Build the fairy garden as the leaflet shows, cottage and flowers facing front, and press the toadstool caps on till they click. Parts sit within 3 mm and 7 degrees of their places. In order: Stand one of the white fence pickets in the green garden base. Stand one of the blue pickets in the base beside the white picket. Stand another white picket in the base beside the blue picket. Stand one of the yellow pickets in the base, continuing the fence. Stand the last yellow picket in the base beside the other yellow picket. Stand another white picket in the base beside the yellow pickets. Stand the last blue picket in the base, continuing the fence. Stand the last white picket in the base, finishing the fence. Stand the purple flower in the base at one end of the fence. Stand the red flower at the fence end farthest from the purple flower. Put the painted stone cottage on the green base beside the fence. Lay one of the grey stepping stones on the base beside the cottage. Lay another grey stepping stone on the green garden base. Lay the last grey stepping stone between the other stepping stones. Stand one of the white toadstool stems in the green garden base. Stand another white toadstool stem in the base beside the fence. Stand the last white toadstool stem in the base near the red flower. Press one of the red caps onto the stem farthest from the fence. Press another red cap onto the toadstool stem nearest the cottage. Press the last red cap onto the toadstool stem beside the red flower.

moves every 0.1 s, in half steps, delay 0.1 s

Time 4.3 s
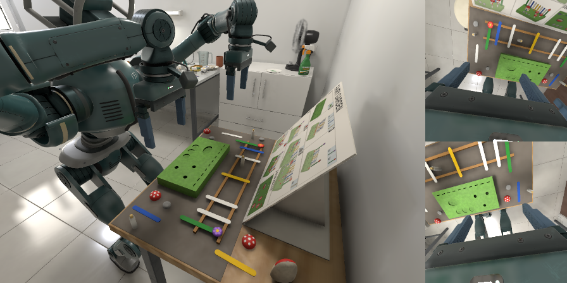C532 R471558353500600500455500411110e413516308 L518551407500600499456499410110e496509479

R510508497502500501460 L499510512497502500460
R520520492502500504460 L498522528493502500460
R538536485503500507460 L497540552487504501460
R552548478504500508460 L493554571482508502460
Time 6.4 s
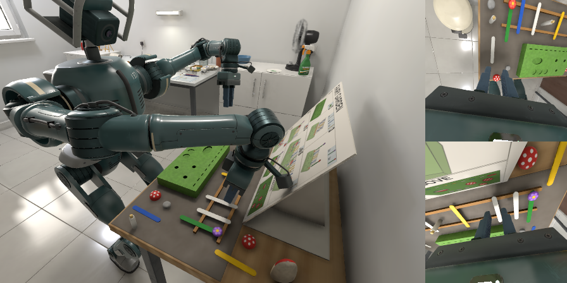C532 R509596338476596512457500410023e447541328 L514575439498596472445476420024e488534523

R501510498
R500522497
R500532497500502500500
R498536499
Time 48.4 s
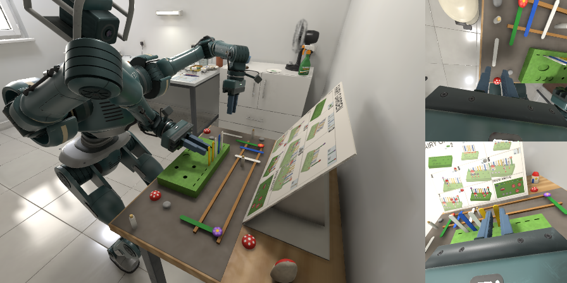C532 R494583374587526458457501410016e446518342 L519583435489599487451483414024e494530515

R482468480508498513508 L532564469536490518500
R470470456514494525500 L519548479524494512500
R459480434522490535500 L510530490513496506500
R447490419529488542500e331472372 L505512496
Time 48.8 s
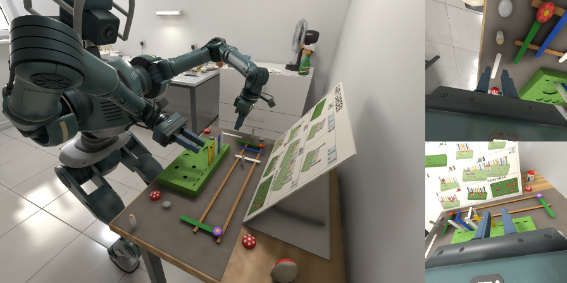C532 R489578367583541463459502409024e436510333 L525595430476597509458498409024e504529492

R443498415531486546500e311494386
R439500417532486548500 L500500500
R439498417532486548500
R440496418532488548500e370570445
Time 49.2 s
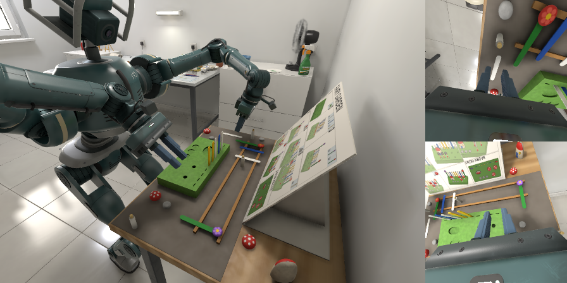C532 R477577349566573484466510406024e398509307 L525596429476596510459499409024e505530490

R440496418530488548500e409586455
R439498420530486548500
R438498422527486549500
R448496439521488539500
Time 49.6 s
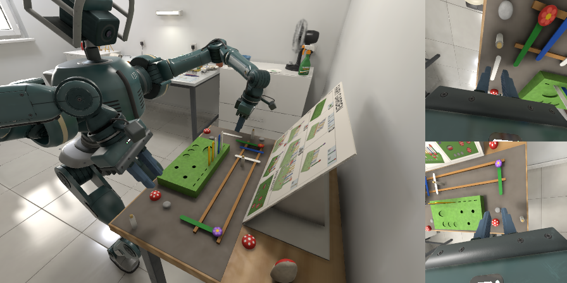C532 R464576331537592508470520407024e376525297 L525596429476597510459499409024e505530490

R465498460515492528500e497518493
R480500476507496515500e503514495
Re504506498
hold
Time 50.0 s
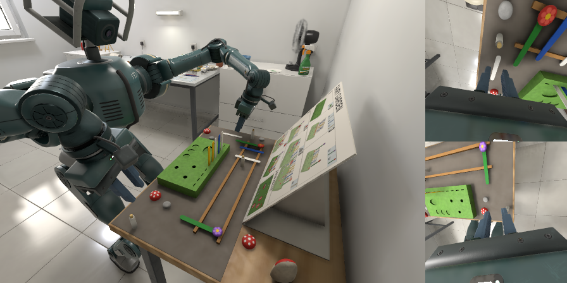C532 R458575323521596519471524407024e374530295 L525596429476597510459499409024e505530490

R500500500499500502500
hold
L500506500
L500516500
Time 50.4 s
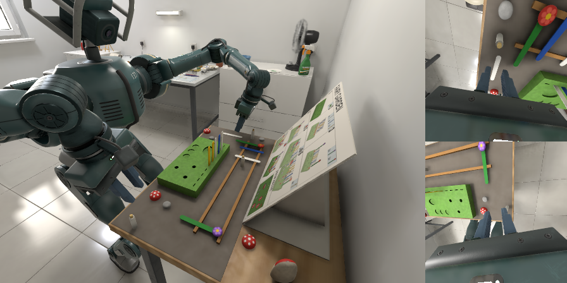C532 R458575323520596518471524407024e374530295 L525596429476597510459499409024e505530490

L500528500501502498500
L500536500
L498532499
L498522499
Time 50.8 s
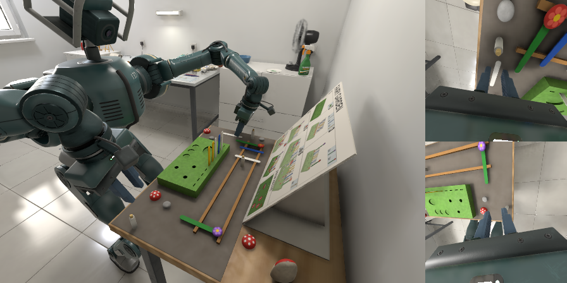C532 R458575323520596518471523407024e374530295 L525602429476597511458500409024e506532490

L500512500
hold
L502504501500500500476
hold
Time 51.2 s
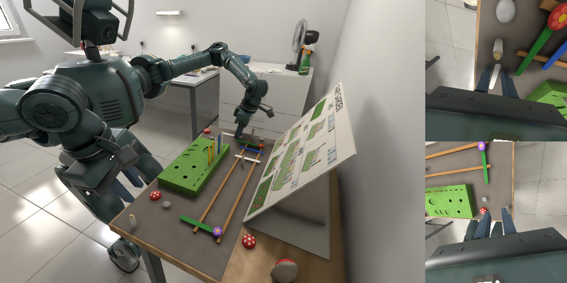C532 R457575323520596518471523407024e374530295 L525604429476597510458499409024e506534490

hold
hold
hold
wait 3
L500492500
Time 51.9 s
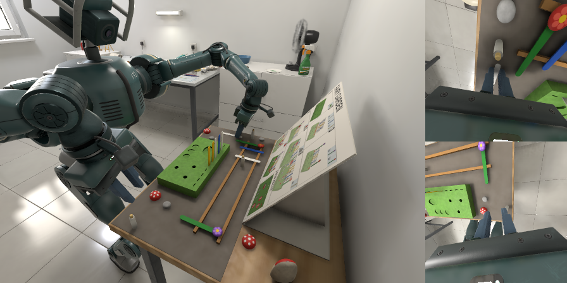C532 R457575323520596518471523407024e374530295 L525604429477597510458499409011e506534490

L497480500
R500500500 L492458494498500496500
L483444486494500488500e486466512
L464444472489500475500e481456521
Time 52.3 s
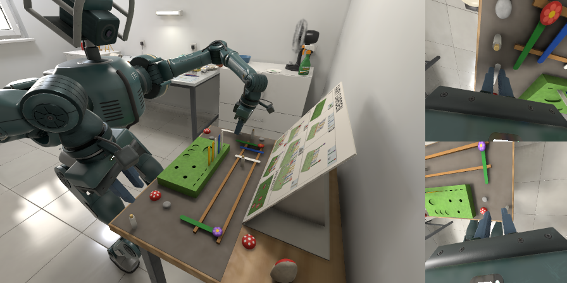C532 R458575323520596518471523407024e374530295 L524598428479597509458499409011e506532490

L444452455482500463500e478458524
L431456441476500454500e477456515
L424458434473500449500e477450498
L419458428471502445500e476440475
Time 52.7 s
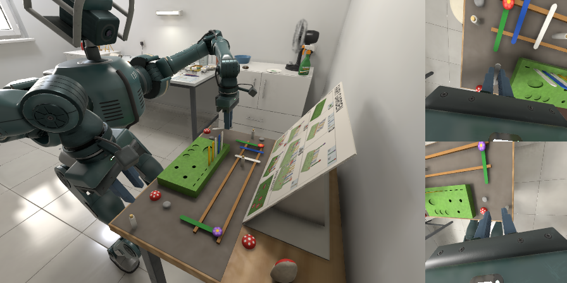C532 R458576323520596518471523407024e374530295 L511588418509599496458500409011e501522494

L421460422470502442500
L439466410468500441500
L462476402470500442500
L482484391468500441500
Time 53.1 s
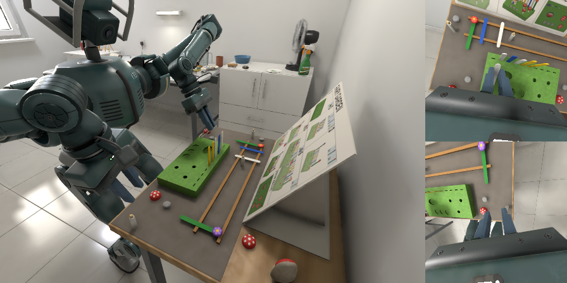C532 R457575323520596518471523407024e374530295 L497580400550583476457500410011e496508482

L493488382468500441500
L497490383468500441500
L495492393471500445500
L489498426477500457500
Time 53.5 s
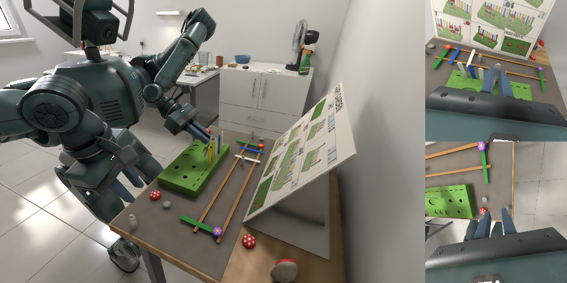C532 R458575323520596518471523407024e374530295 L495578375579547461457500410011e489504448

L487506459485500470500
L490510486492500484500
L493510503
hold
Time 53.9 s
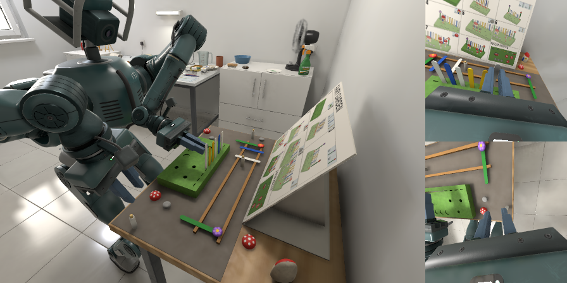C532 R458575323520596518471523407024e374530295 L493579368586527457456499410011e481510429

L500502503500500500500
hold
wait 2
L500502500
L502504501498498499500
